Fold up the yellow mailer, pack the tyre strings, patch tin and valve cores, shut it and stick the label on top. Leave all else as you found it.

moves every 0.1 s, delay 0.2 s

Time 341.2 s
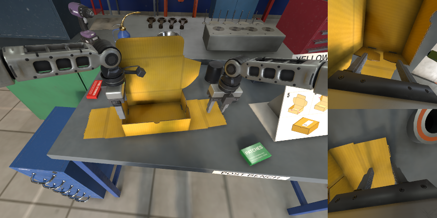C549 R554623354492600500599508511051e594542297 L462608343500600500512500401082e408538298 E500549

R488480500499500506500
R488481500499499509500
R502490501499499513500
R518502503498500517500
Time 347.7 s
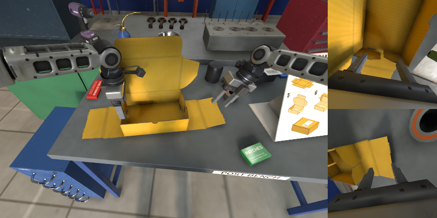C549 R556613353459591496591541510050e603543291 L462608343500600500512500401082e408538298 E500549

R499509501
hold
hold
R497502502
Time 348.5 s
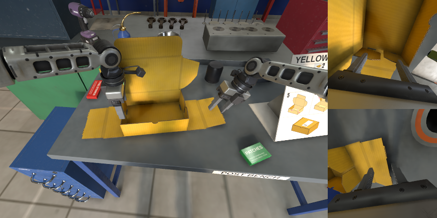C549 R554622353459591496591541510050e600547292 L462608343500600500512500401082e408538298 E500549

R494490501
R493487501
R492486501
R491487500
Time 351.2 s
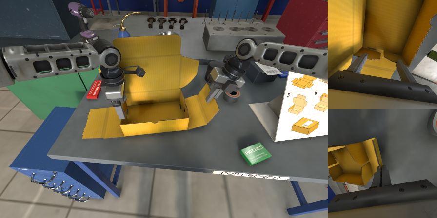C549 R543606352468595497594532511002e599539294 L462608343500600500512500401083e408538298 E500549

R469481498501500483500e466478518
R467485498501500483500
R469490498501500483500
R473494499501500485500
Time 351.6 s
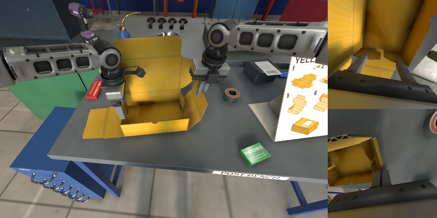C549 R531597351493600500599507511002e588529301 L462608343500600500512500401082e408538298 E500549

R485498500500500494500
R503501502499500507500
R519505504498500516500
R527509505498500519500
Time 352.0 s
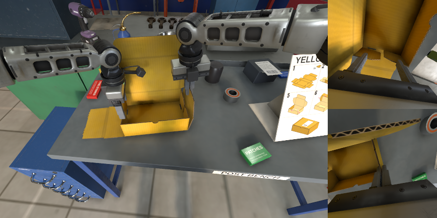C549 R523594350509600501599491511002e573525306 L463608343500600500512500401082e409538298 E500549

R528512505498500519500
R527514505498500519500
R521512504498501514500
R511506503499501507500
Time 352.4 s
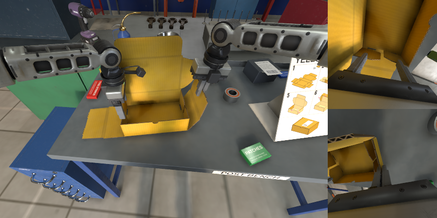C549 R534598351481598498597519512002e590531300 L462608343500600500512500401082e408538298 E500549

hold
hold
hold
R500501502500500499538
R500500501
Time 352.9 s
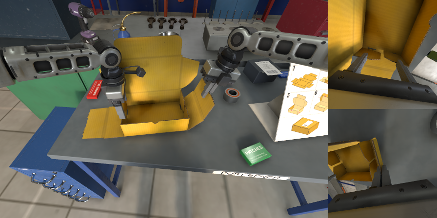C549 R538600351471596497595529511002e596535296 L462608343500600500512500401082e408538298 E500549

R500499501e500495500
R501496501500500500500
R505484502503501503500
R512473503507503506500
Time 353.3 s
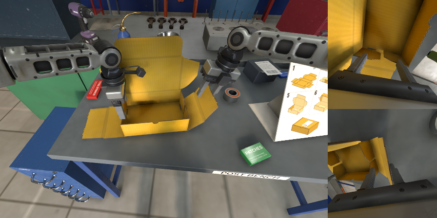C549 R538600351472596497595528511040e596535296 L462608343500600500512500401082e408538298 E500549

R525480504511505508500
R536496505512505508500
R537508505511504507500
R530511505508503506500
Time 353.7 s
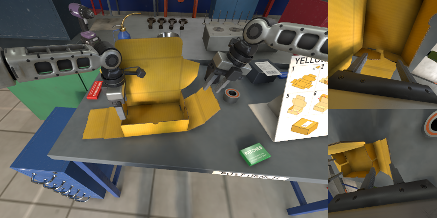C549 R544592352465593508593534510040e605533290 L463609343500600500512500401082e408539298 E500549

R517508503504502503500
R506503502
hold
hold
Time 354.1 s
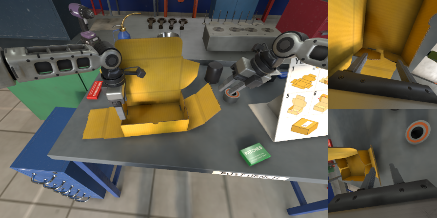C549 R557595353458588521591541510040e614536280 L462609343500600500512500401082e408538298 E500549

R501518505500500500500e497503504
R501535508501501501500
R495546507501501505500
R487548505500500509500
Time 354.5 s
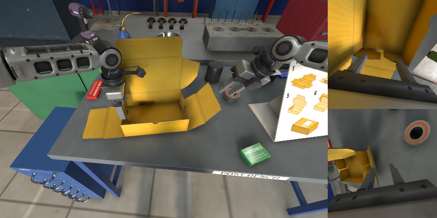C549 R557599354458588522591541511040e614536280 L463608343500600500512500401082e408538298 E500549

R481543502499500511500
R479531500499500511500
R480515499498500507500
R482501499498499502500
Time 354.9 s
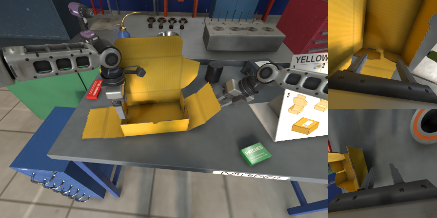C549 R551617355447582522585553510040e610546282 L462608343500600500512500401082e408538298 E500549

R485491500497499500500
R487487500497498499500e496490507
R485486499499499500500e499489504
R482486499502501500500
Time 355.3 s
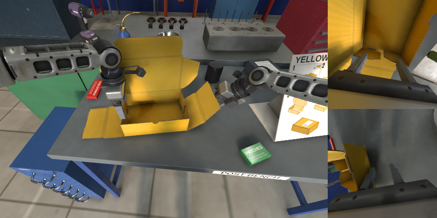C549 R544616355443580518582556509040e608549284 L462608343500600500512500401082e408538298 E500549

R479487498504503500500
R475486499506504501500
R473486498508506501500
R472488498510507500500
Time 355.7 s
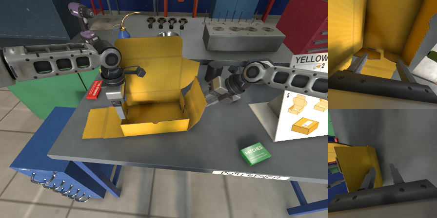C549 R536610354444579523582556509040e608545286 L462608343500600500512500401082e408538298 E500549

R473495498511507500500
R474504498510507500500
R477510498507504495500e487504511
R477512497503501490500e481503516 L499515498
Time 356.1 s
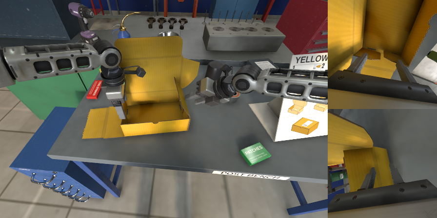C549 R525606352447575540583554510039e607542287 L462608343500600500512500401082e408538298 E500549

R480517497501499486500e478503518
R489519499500500483500
R499517501501501481500
R501515502501500481500
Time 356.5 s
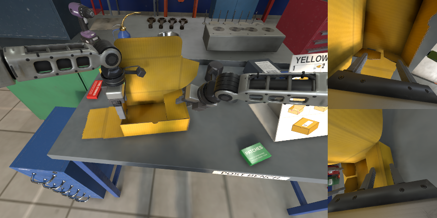C549 R518610351459578546591541511040e601542292 L463608343500600500512500401082e409538298 E500549

R502516502501500481500
R504515502501501482500
R507516502501501484500
R508515502501500486500
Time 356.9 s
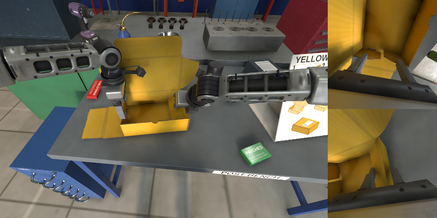C549 R517615351480585549598516512040e592543298 L463608343500600500512500401082e408538298 E500549

R507514502500500491500
R505511501
R504508501
R504506501499501499500
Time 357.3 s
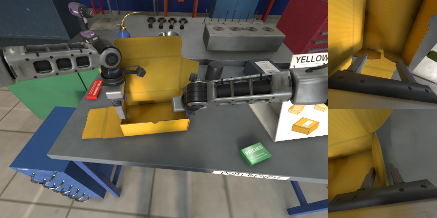C549 R519619351493586550599501512041e585544301 L463608343500600500512500401082e408538298 E500549

hold
hold
R504505502499501498460
R504506502e498498501
hold
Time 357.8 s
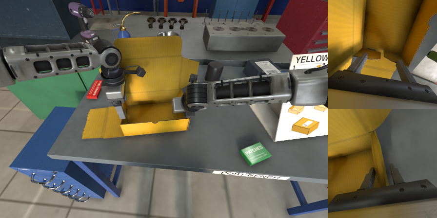C549 R519620351493586550599501512041e586544301 L463608343500600500512500401082e408538298 E500549

R506507503
R505508503
R505509502
R504510502
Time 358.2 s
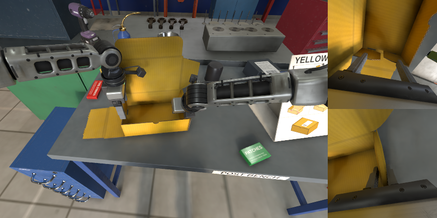C549 R519620351492586550599503512021e585544301 L463608343501600500512500401082e408538298 E500549

hold
hold
R502510502499500498500
R499509502
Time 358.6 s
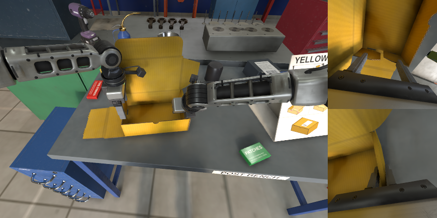C549 R520620352493586550599502511014e585544301 L463608343501600500512500401082e408538298 E500549

hold
R499510502499500500497
R499512502
R499516502
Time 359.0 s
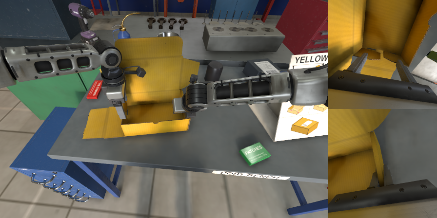C549 R520620352494586551599500511009e585544302 L463608343501600500512500401082e408538298 E500549

R499521502499500500508
R499526501
R499526502
R499530502
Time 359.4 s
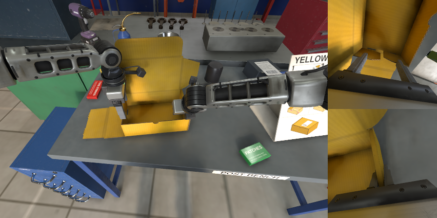C549 R520623352494586550599500512010e585545302 L463608344501600500512500401082e408538298 E500549

R499530502
R499503504499500500500 L499503504499500500500
R499503504
hold
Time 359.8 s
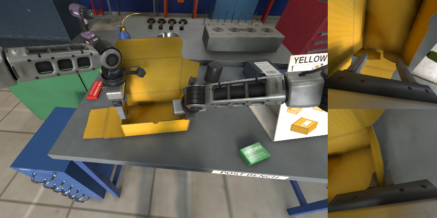C549 R520623352495588547599500512010e584546302 L463608344501600500512500401083e409539299 E500549

L500504499
R501505500 L501504499
R502506500501501500504 L499502499499499500467
R502510501502501500500 L493495498499496500500
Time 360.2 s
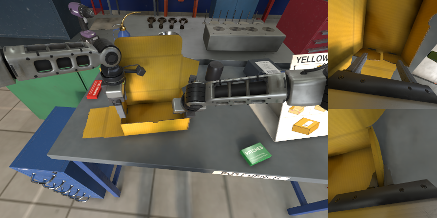C549 R520622352495588547599500512009e584545301 L463608344501600500512500401083e409538297 E500549

R503514502504501500500 L485489499500491500500
R503518502 L479492499500486500500
R503522502 L476500499500482500500
L476503499499481500500
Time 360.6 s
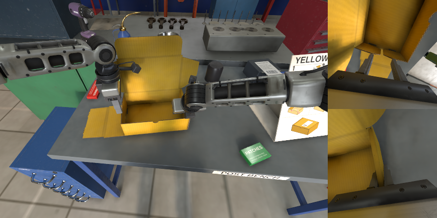C549 R520623352494587549599500512009e585546301 L458605343500600500521500402050e406537297 E500549

L476503499499481500500
L476503499499482500500
L476503500500481500500e487496490
L477503500500481500500
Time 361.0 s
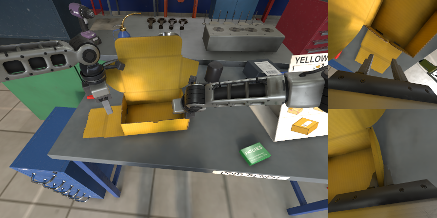C549 R520623353494587549599500512009e584546302 L448605342501600500548500412050e399537292 E500549

L477503500499482500500
L478504500499482500500
L480506500499481500500
L485508500499481500500
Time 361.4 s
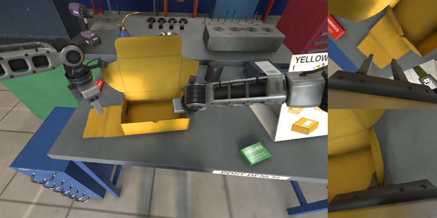C549 R520622353494587549599500512009e585546302 L438605341501600500570499428050e393536287 E500549

L489510501499481499500
L492512502499482499500
L493513502499482499500
L494514501499482498500
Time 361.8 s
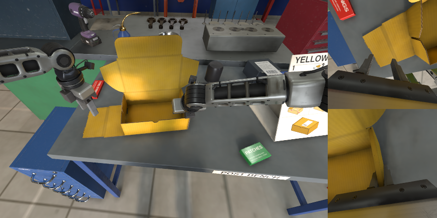C549 R520622353494587549599500512009e585546302 L432608340502600500587498451050e390537283 E500549

L494514502499481498500
L495514502499481498500
L495514502499482499500
L494514501499482499500e498501497
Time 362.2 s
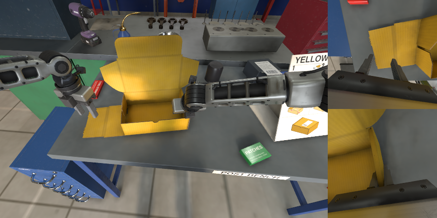C549 R520622353494587549599500512009e585546302 L429613340505600499597495477050e389540282 E500549

L494513501499482498500
L495511502500484498500
L496509502500488499500
L498506502499494500500
